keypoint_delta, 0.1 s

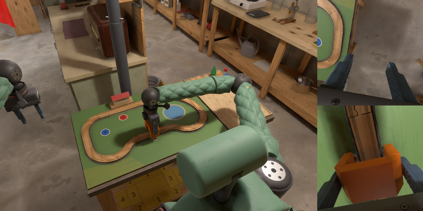R -51 886 789, 0 100 0, 42 0 -91, 89. L -501 601 586, 0 100 0, -91 0 -42, 54. Base. Camera 965, -1 68 73, 100 2 0

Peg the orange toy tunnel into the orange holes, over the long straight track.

R500502499507501486494501513 L500500500 B500500500
